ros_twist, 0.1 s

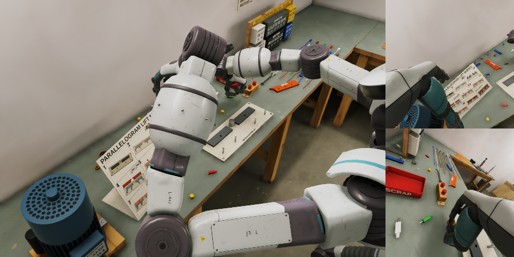R 880 -399 63, 1 -1 -100, -46 -89 0, 7, tips 24 38 133, 27 75 135, 8 55 80. L 639 269 516, 0 0 -100, -100 0 0, 119, tips 22 14 152, 30 -130 154, 6 -130 154. Base. Camera 86 800 1085, 51 -55 -67, -73 -68 0

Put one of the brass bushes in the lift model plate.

right_twist: {linear: {x: -0.247, y: -0.035, z: 0.029}, angular: {x: 0.01, y: 0.01, z: -0.03}}
right_gripper: {position: 0.000}
right_thumb: {thumb_x: 0.007, thumb_y: 0.011, thumb_z: -0.004}
right_index: {index_x: 0.000, index_y: 0.000, index_z: 0.000}
right_middle: {middle_x: 0.000, middle_y: 0.000, middle_z: 0.000}
left_twist: {linear: {x: 0.000, y: 0.000, z: 0.000}, angular: {x: 0.00, y: 0.00, z: 0.00}}
left_gripper: {position: 0.119}
left_thumb: {thumb_x: 0.000, thumb_y: 0.000, thumb_z: 0.000}
left_index: {index_x: 0.000, index_y: 0.000, index_z: 0.000}
left_middle: {middle_x: 0.000, middle_y: 0.000, middle_z: 0.000}
cmd_vel: {linear: {x: 0.000, y: 0.000}, angular: {z: 0.00}}
